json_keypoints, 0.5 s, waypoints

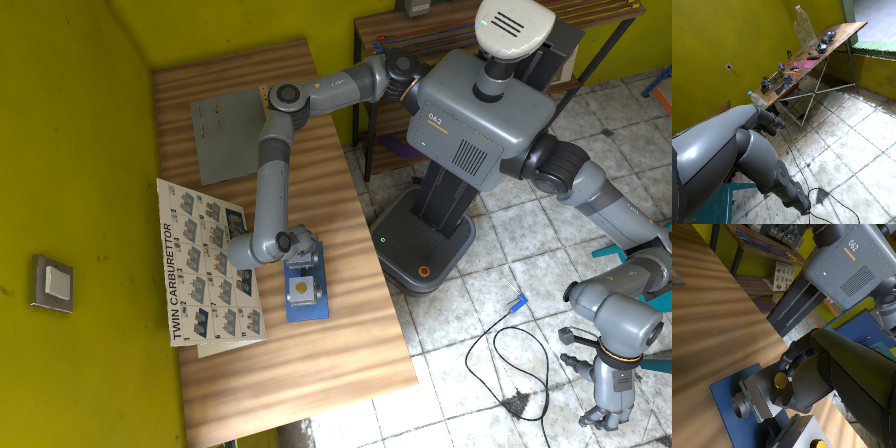R 555 -159 144, 0 1 -100, -97 24 0, 28, tips 17 24 124, 26 69 124, 6 69 125, -13 40 67. L 424 510 238, 1 0 -100, -64 -77 0, 96, tips 17 13 122, 29 -106 123, 6 -107 125, -18 -107 121. Base. Camera 710 148 1064, -27 -28 -92, -65 76 -3
{"right": {"points": [554.2, -159.7, 263.6, 578.2, -164.5, 143.7, 531.1, -153.0, 143.6], "thumb": [16.6, 24.2, 123.9], "index": [25.5, 69.1, 124.4], "middle": [5.6, 69.2, 124.8], "ring": [-13.1, 40.2, 66.6]}, "left": {"points": [422.8, 510.4, 358.2, 386.5, 465.3, 238.2, 460.5, 554.6, 238.3], "thumb": [16.9, 12.6, 122.0], "index": [29.1, -106.0, 123.5], "middle": [5.6, -106.9, 124.6], "ring": [-18.0, -107.0, 121.0]}, "base": [0.0, 0.0, 0.000]}

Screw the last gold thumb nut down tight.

{"right": {"points": [554.4, -160.2, 263.5, 573.4, -164.9, 143.5, 535.9, -155.2, 143.5], "thumb": [16.6, 30.2, 123.9], "index": [25.5, 65.1, 124.4], "middle": [5.6, 64.2, 124.8], "ring": [-13.2, 40.2, 66.7]}, "left": {"points": [422.7, 509.9, 358.5, 386.4, 464.8, 238.4, 460.4, 554.1, 238.6]}, "base": [0.1, 0.0, 0.000]}
